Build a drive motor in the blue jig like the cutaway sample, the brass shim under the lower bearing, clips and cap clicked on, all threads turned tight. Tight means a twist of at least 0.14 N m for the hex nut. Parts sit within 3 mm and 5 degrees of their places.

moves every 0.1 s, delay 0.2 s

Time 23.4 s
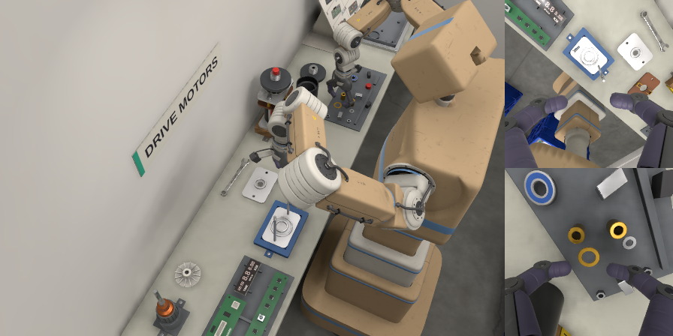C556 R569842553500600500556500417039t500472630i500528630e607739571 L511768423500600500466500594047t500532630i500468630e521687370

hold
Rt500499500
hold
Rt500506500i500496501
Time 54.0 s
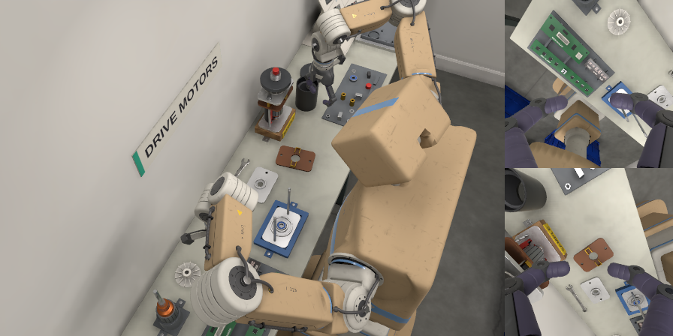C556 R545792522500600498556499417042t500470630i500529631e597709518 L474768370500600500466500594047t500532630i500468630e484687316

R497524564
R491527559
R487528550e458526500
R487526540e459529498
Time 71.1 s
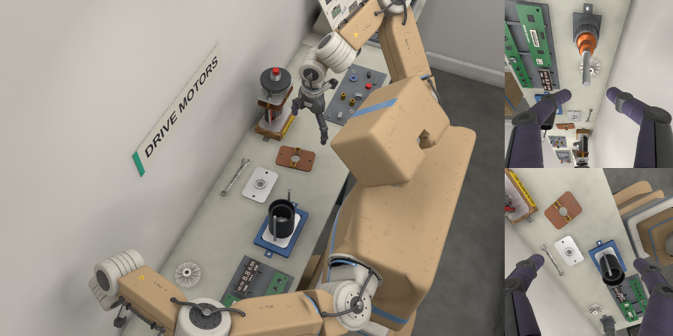C556 R531768466500600500556500417114t500435646i500566647e577685498 L428782353511594534405500532044t500531646i500470646e472709306

L503498501
hold
hold
L502510498501500500500
L502524496
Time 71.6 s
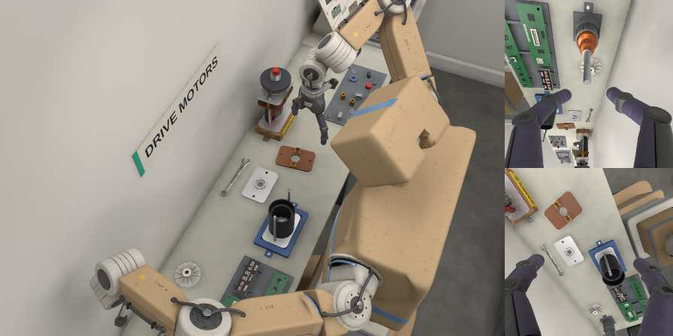C556 R531768466500600500556500417114t500435646i500566647e577685498 L429782353511594534405500532044t500531646i500470646e472709306

L502538496
L502546498
L502548500500500500500
L502546500
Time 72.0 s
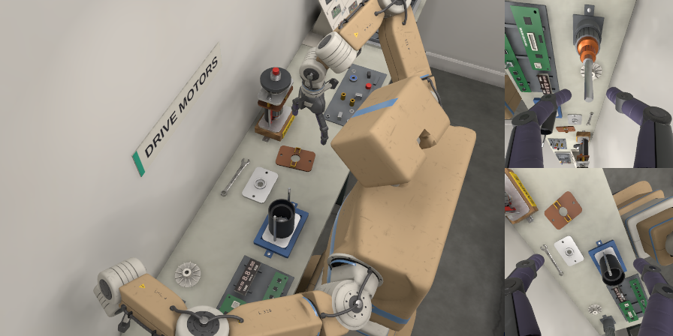C556 R531768466500600500556500417114t500435646i500566647e577685498 L429794352512593534405500532044t500531646i500470646e470717303

L501535500
L501523500
L502511501
hold
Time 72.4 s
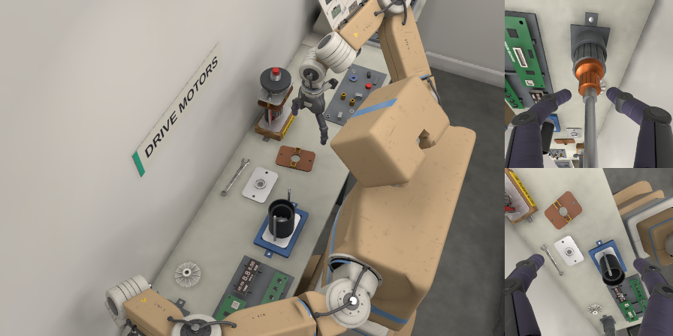C556 R531768466500600500556500417114t500435646i500566647e577685498 L429812352512593534405501533044t500531646i500470646e468726304

hold
hold
Lt500495500i500505500
hold
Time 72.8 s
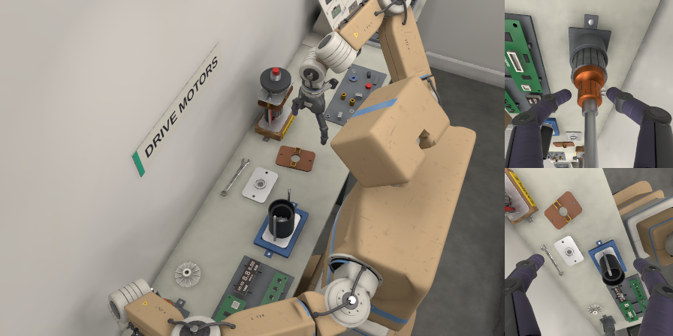C556 R531768466500600500556500417114t500435646i500566647e577685498 L429814352512593534405500532044t500530646i500470646e468727303

Lt500495500
Lt500495500i500505500
Lt500495500i500504500
Lt500495500i500504500
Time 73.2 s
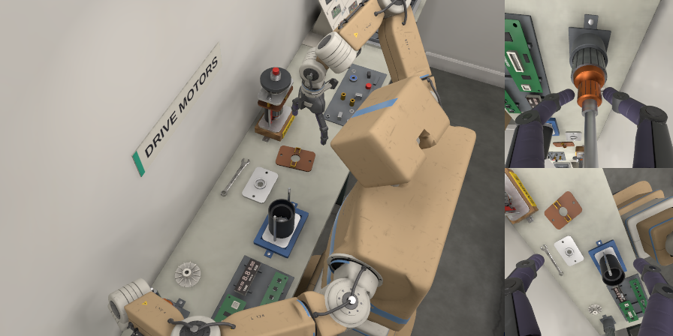C556 R531768466500600500556500417114t500435646i500566647e577685498 L429814352512593534405500532031t500524646i500476646e468727303

Lt500501500i500504500
Lt500501500i500504500
Lt500493498i500509498
Lt500477491i500528487
Lt500465482i500544472
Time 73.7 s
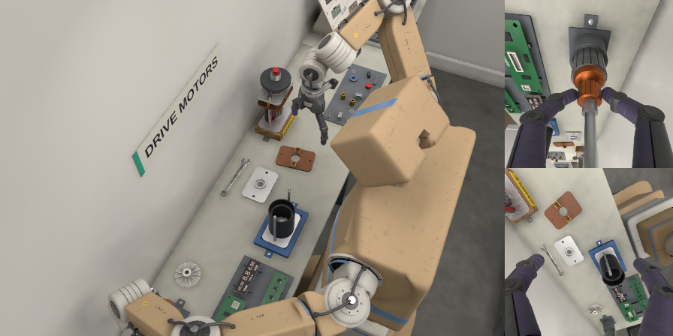C556 R531768466500600500556500417114t500435646i500566647e577685498 L429814352512593534405500532027t500523646i500480647e468727303

Lt500463479i500548466
hold
hold
hold
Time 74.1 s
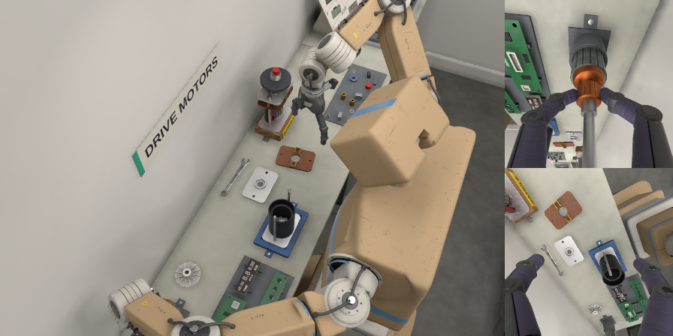C556 R531768466500600500556500417114t500435646i500566647e577685498 L429814352512593534405500532022t500520645i500481646e468727303

Li500548466
L501494500
L502486500
L501476501
L501466501
L502460500
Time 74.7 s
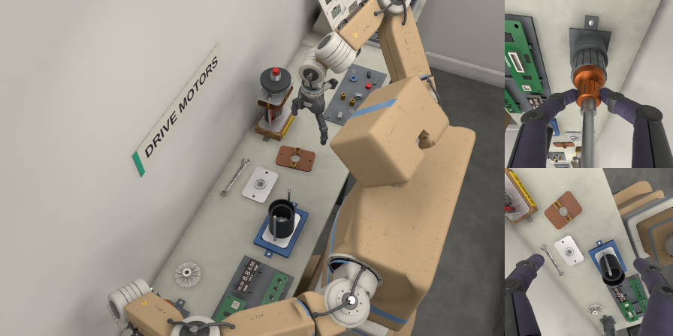C556 R531768466500600500556500417114t500435646i500566647e577685498 L429812352512593534405500532022t500520645i500481646e468725303

L502464500e501490504
L504472502e500495504
L507481505e500496503
L512483510500501500500e501494501
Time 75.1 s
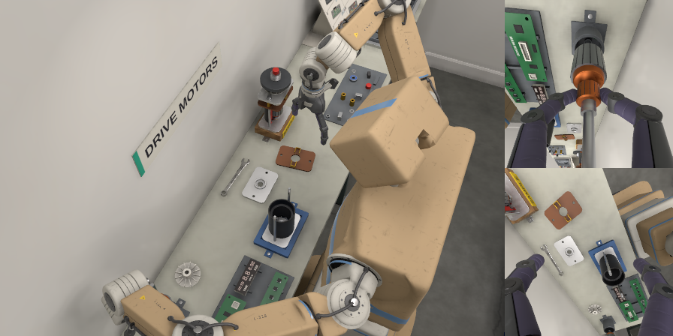C556 R531768466500600500556500417114t500435646i500566647e577685498 L429799352511593534405500532022t500519645i500481646e469721302

L518482516e501493502
L524479522500501500500e502491501
L530476528500501500500e502489503
L535475532500502500500e502488505
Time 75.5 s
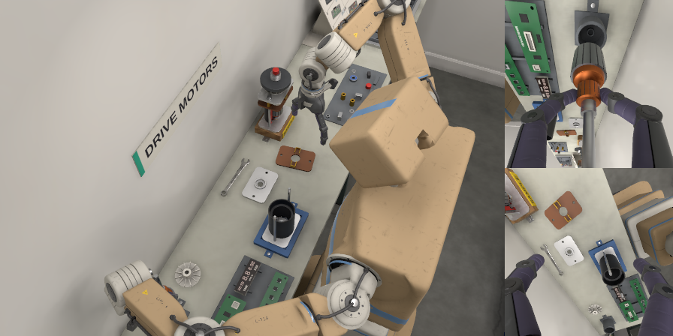C556 R531768466500600500556500417114t500435646i500566647e577685498 L434794357512593534406500533022t500519645i500481646e470718301

L537474535501503500500e501487509
L538474536e500487513
L539474537500502499500e499487517
L540475538500503499500e498488521
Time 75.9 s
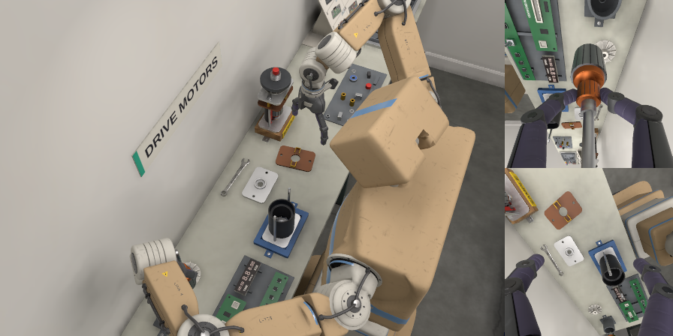C556 R531768466500600500556500417114t500435646i500566647e577685498 L448786371512593534407499536022t500519645i500481646e471713303

L540476537500503500500e498487523
L540477537501503500500e499487526
L542478537501503500500e500486529
L542479537501503499500e501487532
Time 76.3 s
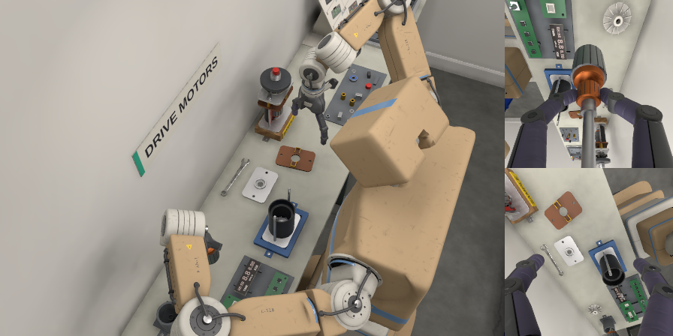C556 R531768466500600500556500417114t500435646i500566647e577685498 L464778386513594533408499539022t500519645i500481646e471708312

L542480536500502499500e503487534
L543482536500502500500e505487537
L543483535501502500500e507488537
L544486535e509489538
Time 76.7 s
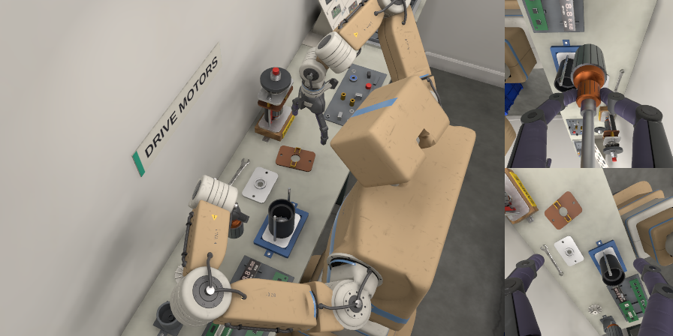C556 R531768466500600500556500417114t500435646i500566647e577685498 L484771403515594532409500543022t500519645i500481646e472703326

L545490533e511491540
L541496529e511495538
L537502524e509499533
L528510517e506505527
